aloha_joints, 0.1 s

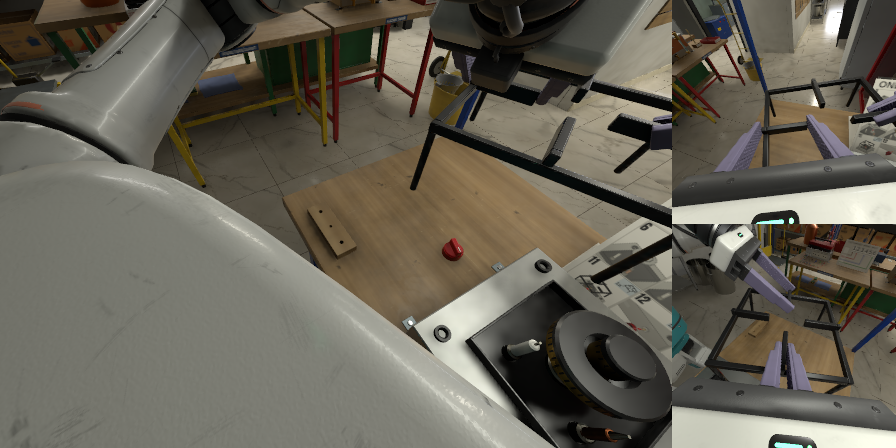R joints 101 43 -84 78 -41 73 -56, 530 -77 1141, -1 82 -58, 100 1 -1, 10. L joints 101 29 -73 120 -125 102 82, 526 90 1146, 80 1 -60, 1 -100 0, 83. Torso joints 340. Base. Camera 128 46 1300, 46 37 -81, 63 -78 0
[1.767, 0.514, -1.282, 2.100, -2.177, 1.789, 1.433, 0.65, 1.760, 0.757, -1.458, 1.359, -0.708, 1.267, -0.970, 0.08, 0.340, 0.000, 0.000, 0.000]

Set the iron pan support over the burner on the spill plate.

[1.770, 0.515, -1.279, 2.112, -2.183, 1.794, 1.438, 0.57, 1.759, 0.765, -1.454, 1.364, -0.701, 1.268, -0.971, 0.00, 0.341, -0.003, 0.000, -0.009]
